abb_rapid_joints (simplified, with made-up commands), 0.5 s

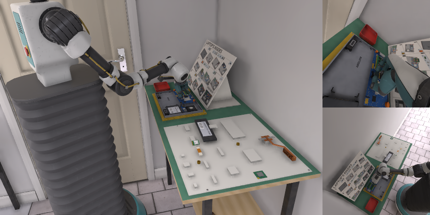R joints 31 -8 66 25 -68 -58, 583 -76 23, 12 1 -99, 56 82 8, 7, tips 18 30 106, 18 61 108, 6 43 68, -10 41 61, -22 40 55. Torso joints 436. Base. Camera -234 -1114 642, 49 74 -46, 81 -58 -7
MoveAbsJ [30.5,-7.5,66.1,24.6,-68.2,-58.4], v10, fine, tool0;
g_MoveTo 7.1;
Set_thumb [17.6,30.0,106.5];
Set_index [18.0,60.8,107.9];
Set_middle [6.3,43.4,68.0];
Set_ring [-9.8,41.0,60.8];
Set_little [-21.7,40.3,55.4];
Set_torso [435.8];
Set_base [0.0,0.0,0.0];

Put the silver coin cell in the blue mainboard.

MoveAbsJ [31.9,-7.2,63.1,25.3,-68.4,-57.9], v30, fine, tool0;
g_MoveTo 5.0;
Set_thumb [17.3,30.7,105.8];
Set_index [18.3,58.2,106.7];
Set_middle [6.3,43.5,67.9];
Set_ring [-9.9,41.1,60.6];
Set_little [-21.5,40.4,55.5];
Set_base [-0.1,0.0,0.0];
